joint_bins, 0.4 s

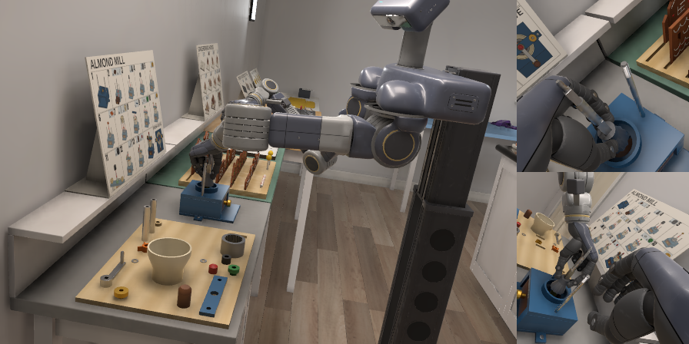R joints 58 48 -28 84 98 -102 -58, 471 -283 216, 22 48 -85, 31 79 53, 20, tips 15 30 124, 21 64 125, 4 64 125, -12 65 122, -28 67 109. L joints 11 89 -99 86 59 -48 70, 516 -116 117, -5 -25 -97, -91 41 -6, 17, tips 15 -30 124, 23 -62 125, 6 -61 125, -10 -43 56, -22 -42 51. Torso joints 589. Base. Camera 272 1210 549, 7 -95 -29, -99 -11 13

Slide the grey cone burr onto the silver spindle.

128 128 128 128 128 128 128 52 128 128 128 128 128 128 128 128 128 128 128 128 128 128 128 128 128 128 128 128 128 128 71 128 135 128 128 122 128 128 122 128 128 128 128 128 128 128 128 128 128 128
